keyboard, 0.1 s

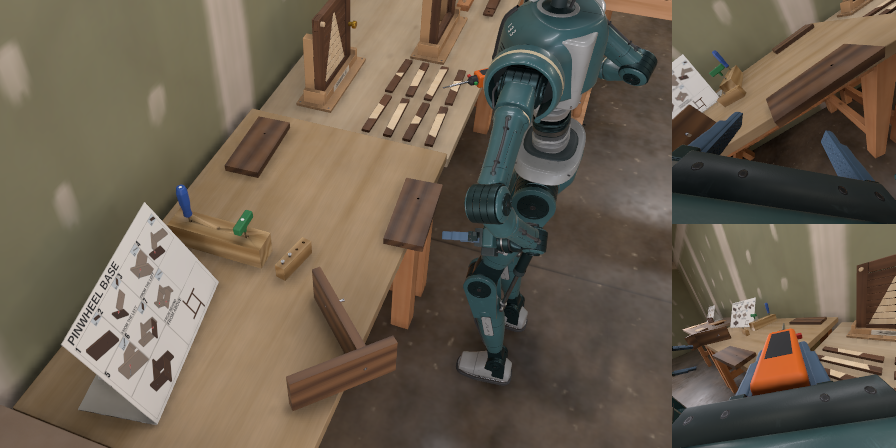R 448 1263 1887, -94 1 -35, -35 0 94, 42. L 293 1375 1315, -85 34 41, 52 66 54, 110. Base. Camera 2240, -1 71 71, 100 2 0

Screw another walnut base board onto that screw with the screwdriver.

R> x10 L> d3 r1 w2 k1 e3 j3
